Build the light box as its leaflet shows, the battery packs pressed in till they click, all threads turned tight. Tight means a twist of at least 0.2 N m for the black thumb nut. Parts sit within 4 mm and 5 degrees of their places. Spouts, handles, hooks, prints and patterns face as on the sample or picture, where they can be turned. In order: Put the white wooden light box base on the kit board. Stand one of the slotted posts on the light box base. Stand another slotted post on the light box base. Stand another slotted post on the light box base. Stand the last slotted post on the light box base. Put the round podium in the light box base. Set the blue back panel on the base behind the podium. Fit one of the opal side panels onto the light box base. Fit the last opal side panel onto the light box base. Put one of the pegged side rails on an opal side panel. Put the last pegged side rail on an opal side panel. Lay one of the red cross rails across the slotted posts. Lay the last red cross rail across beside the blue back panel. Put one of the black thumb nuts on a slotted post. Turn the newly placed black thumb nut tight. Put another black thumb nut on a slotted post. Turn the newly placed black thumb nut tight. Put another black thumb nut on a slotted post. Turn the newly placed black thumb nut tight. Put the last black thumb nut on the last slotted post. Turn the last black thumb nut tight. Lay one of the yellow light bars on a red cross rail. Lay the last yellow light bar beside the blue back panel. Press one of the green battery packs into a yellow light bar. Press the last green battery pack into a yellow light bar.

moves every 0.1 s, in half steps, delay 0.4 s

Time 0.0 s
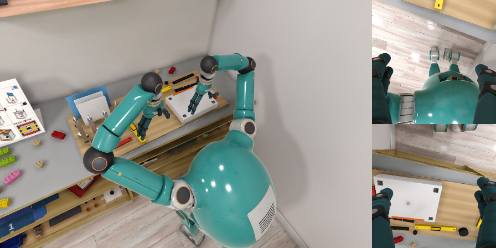C553 R537693426500600500430500429126t500425646i512574647m488574647e592663466 L482679378500600500570500571126t500575645i512426647m488426647e443657326

hold
R500496500 L500496500
R500488500e488502506 L501488498e505484493
R501478498e483498510 L501478498e507472490
R501470498e484488508 L501468498e507464490
R501460498e485478504 L500460500e506460495
R500450500502500501500e484472501 L500450500502500501500e510454497
R500448500e486470500 L500448500e510454497
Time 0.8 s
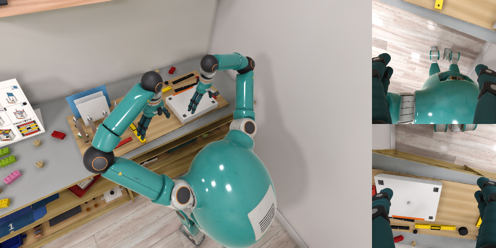C553 R537692426500600500430500429126t500425646i512574647m488574647e591663467 L482677378500600500570500571126t500575645i512426647m488426647e444656326

R500452500e488468499 L501452498e510456497
R500458500e494466498 L501458498e506458495
R500460500e500464497 L500460500e506458495
R501458498e501460496 L500458500e507458497
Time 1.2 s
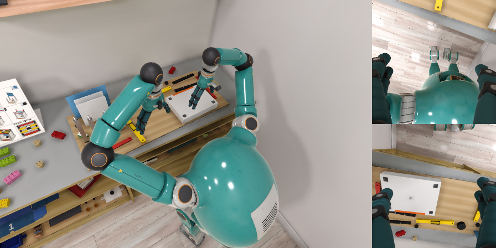C553 R537681426499600501430500429126t500425646i512574647m488574647e588659468 L483667377499600501570500571126t500575645i512426647m488426647e446647324

R501454498e502458494 L501456498e507456497
R501458498e506456495 L503456500502500501500e506456495
R501458498e507456493 L502456501e506456495
R500456500502500501500e506456492 L501454498e508456496
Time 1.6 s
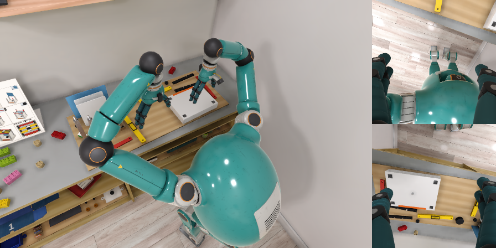C553 R537672426499600501430500429126t500425646i512574647m488574647e586652467 L483658377499600501570500571126t500575645i512426647m488426647e447638323

R500456500e506458492 L501458498e506458495
R501456498e506458492 L501458498e507456493
R501456498e509456491 L501456498e509456494
R501458498e510456490 L501456498502500501500e510456493
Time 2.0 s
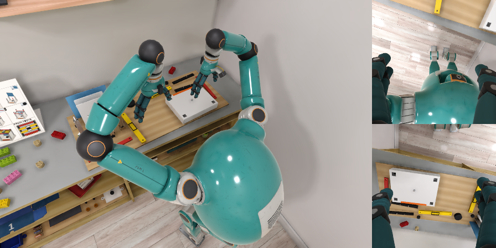C553 R537662426499600501430500429126t500425646i512574647m488574647e587643466 L483648377499600502570500571126t500575645i512426647m488426647e449629322

R501460498e510458490 L501460498e510458493
R501460498e511458488 L501460498e513458492
R500462500e512460486 L500464500e513460492
R500462500e513460485 L499462502e516460492
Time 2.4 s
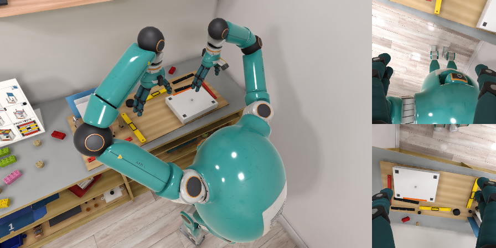C553 R537653426498600501430500429126t500425646i512574647m488574647e589633464 L483638377499600502570500571126t500575645i512426647m488426647e451619321

R499460502e517458480 L499460502e521458488
R498470503e518462478 L498470503e524462487
R495484504498500499500e521470478 L495484504498500499500e523468485
R494496505e510486485 L493496507497500498500e516484492
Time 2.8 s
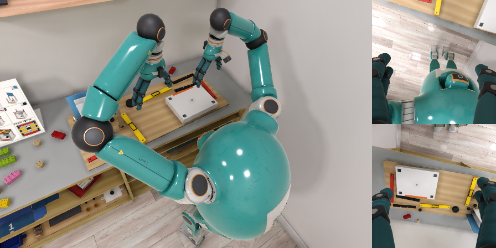C553 R538644425499600501430500429126t500425646i512574647m488574647e591624462 L484630376498600502570500572126t500575645i512426647m488426647e453611319

R494504505498500499500e501500496 L493504507
Re495506504 L494508505498500499500
R500498500500500500500
hold
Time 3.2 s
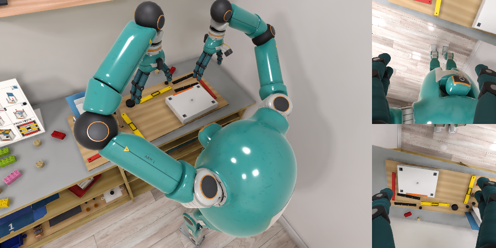C553 R537638426499600501430500429126t500425646i512574647m488574647e594616457 L483624377499600501570500571126t500575645i512426647m488426647e458602317

hold
E500513
hold
R499498502
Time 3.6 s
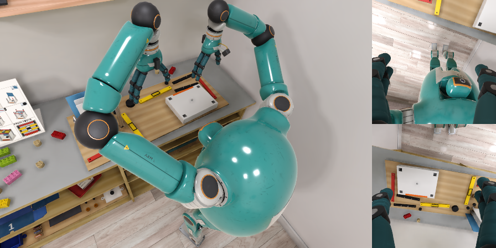C553 R536640427500600499430500429126t500425646i512574647m488574647e594617457 L482625378500600500570500571126t500575645i512426647m488426647e458603317

hold
hold
hold
E501505
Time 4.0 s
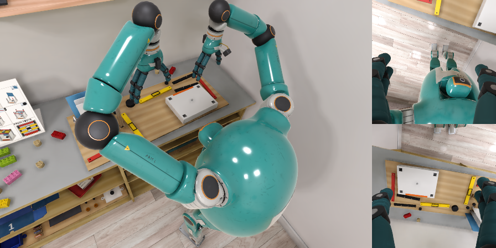C553 R536639427500600500430500429126t500425646i512574647m488574647e595616457 L482625378500600500570500571126t500575645i512426647m488426647e458602317

E505524
E509548
E512563
E511557
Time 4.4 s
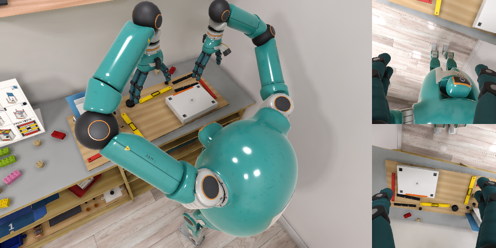C553 R537639427500600500430500429126t500425646i512574647m488574647e595616457 L482625378500600500570500571126t500575645i512426647m488426647e458602317

hold
hold
hold
hold
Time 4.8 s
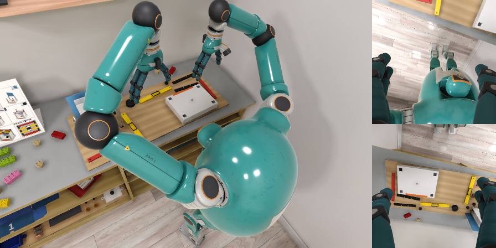C553 R537639427500600500430500429126t500425646i512574647m488574647e594616457 L482625378500600500570500571126t500575645i512426647m488426647e458602317

hold
hold
hold
L500500500 E493500
E472500
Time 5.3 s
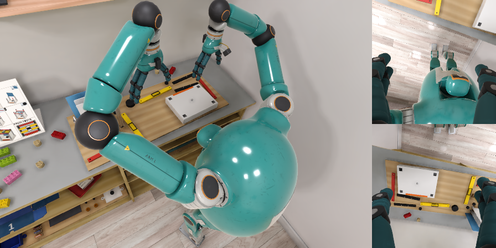C553 R537639427500600500430500429126t500425646i512574647m488574647e594616457 L482625378500600500570500571126t500575645i512426647m488426647e458602317

E444500
E425500
E428500
E452500
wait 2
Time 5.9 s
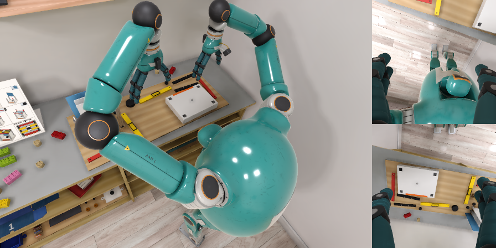C553 R537639427500600500430500429126t500425646i512574647m488574647e595616457 L482625378500600500570500571126t500575645i512426647m488426647e458602317

hold
hold
hold
hold
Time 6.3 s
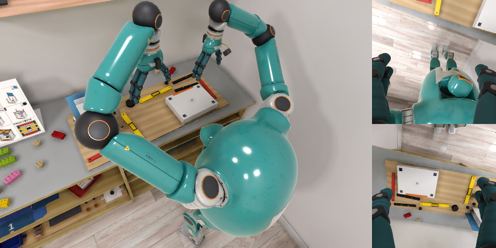C553 R537639427500600500430500429126t500425646i512574647m488574647e595616457 L482625378500600500570500571126t500575645i512426647m488426647e458602317

R503506516500510500500t500505500i500495500m500495500e519494500 L511516516501502498500t500495500i500505500m500505500e508490503
R504514533499522502500t500512500i500488500m500488500e539490498 L520536536t500488500i500512500m500512500e515484507
R508524547497538503500e554486497 L530560554503504497500t500488500i500512500m500512500e512494521
R509534554497550503500t500510499i500490499m500490499e561484493 L536578563506506496500t500490500i500511500m500511500e503512535
R508546559497560503500t500507500i500489500m500489500e553500499 L537598567504506493500t500493500i500511500m500511500e492532548
R505548561497564503500t500506500i500489500m500489500e545514504 L536600569505506491500t500494500i500511500m500511500e493538552
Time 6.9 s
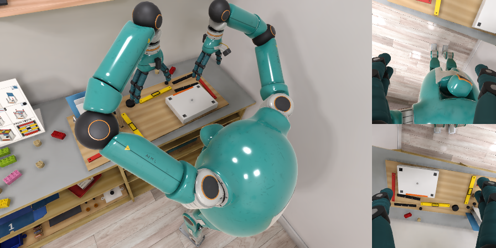C553 R537639427500600500429500429126t500425646i512574647m488574647e596616457 L482625378500600501570500571126t500575645i512426647m488426647e459602317

R507552561495564503500t500505500i500488500m500488500e537522508 L536606569505506491500t500495500i500511500m500511500
R509552560495564503500t500506500i500489500m500489500 L537606567506506494500t500494500i500511500m500511500
R508554559495564503500t500507500i500489500m500489500 L535606565506506494500t500493500i500511500m500511500
R508554559495564503500t500508500i500488500m500488500 L536604563506506494500t500492500i500511500m500511500
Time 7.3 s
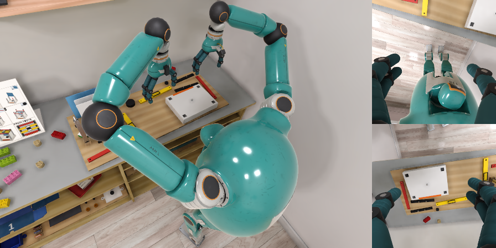C553 R538646438497600498409497460101t500440646i512558647m488558647e607614456 L490642392503600503573496568101t500560646i512442647m488442647e460603324

R508558559493564502500t500509500i500488500m500488500 L534608562506506494500t500491500i500512500m500512500
R506558559493564502500t500509500i500488500m500488500 L532608561506506494500t500491500i500512500m500512500
R506558557494564500500t500509500i500488500m500488500 L532610561506506494500t500491500i500512500m500512500
R506560557492564499500t500509500i500488500m500488500 L533610559506506494500t500492500i500512500m500512500
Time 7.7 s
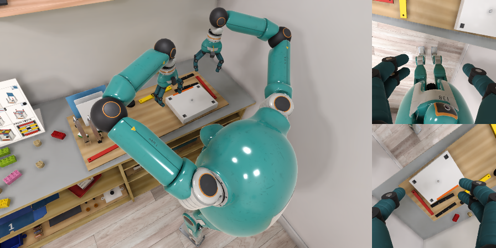C553 R540658452494600496400495507081t500446646i512545647m488545647e614619458 L498665407509599506575490565081t500554646i512455647m488455647e459614337

R506560557491564501500t500511500i500488500m500488500 L532612557506504494500t500489500i500513500m500513500
R508560558491564501500t500512500i500489500m500489500 L530612556506504494500t500488500i500511500m500511500
R509562556492564499500t500512500i500494500m500494500 L529610552508506496500t500488500i500506500m500506500
R507562555490564499500t500513500i500496500m500496500 L527604547508506496500t500487499i500504499m500504499
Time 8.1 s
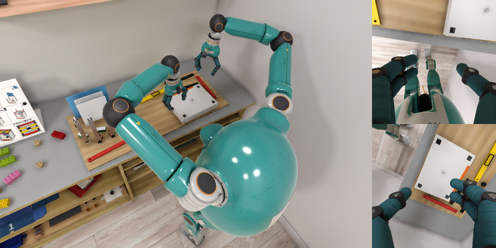C553 R541670464491599494415496552057t500457646i512531647m488531647e619624459 L505688420514599509578484561058t500543646i512468647m488468647e461627350

R505562554490564499500t500507500 L519592538506504496500t500493499
R505562554490562499500t500510497i500491497m500491497 L514576528504504495500t500489496i500510497m500510497
R506564552488562498500t500504500i500499500m500499500e489518507 L509554516t500497500i500501500m500501500
R506564552488564498500t500510497i500494498m500494498 L506536508503500499500t500497501
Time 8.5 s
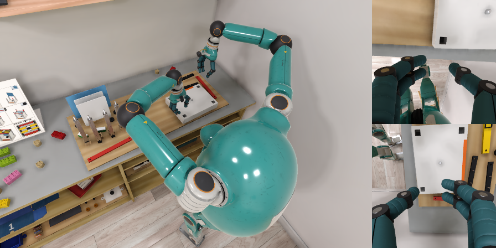C553 R543684476488599492449501586032t500470646i512519647m488519647e621629460 L512712433518598512579478557032t500530646i512481647m488481647e467644360

R506564552489564496500t500518492i500488495m500488495 L501516503t500500501i500497501m500497501
R506566551489562496500t500500501i500503501m500503501 Lt500487495i500509497m500509497
R507566549486562497500 Lt500498500i500499500m500499500
R508566547486564497500 L500500500t500501501
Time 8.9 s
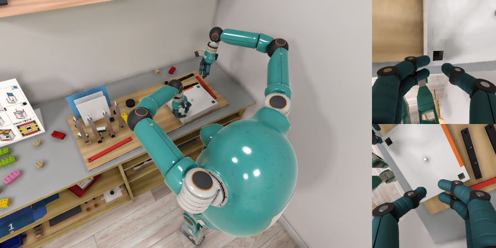C553 R544697488485598489493510599015t500481644i512513646m488513646e619634462 L515729439522597514580474554015t500519644i512487645m488487645e472656365

R506564544487560496500 Li500494502m500494502
R504562537489556496500
R503554530491548497500
R501544522491538497500e478520501
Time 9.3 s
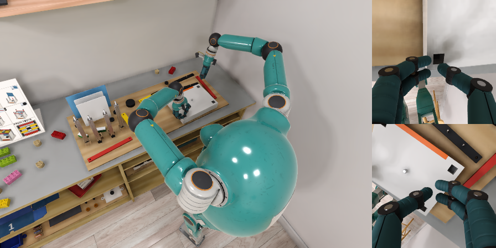C553 R545711499482598487539519590009t500486644i512512646m488512646e615640464 L515731439522597515580474554007t500513643i512489645m488489645e472657365

R502534513494524498500
R501526509498512499500
R501516503
hold
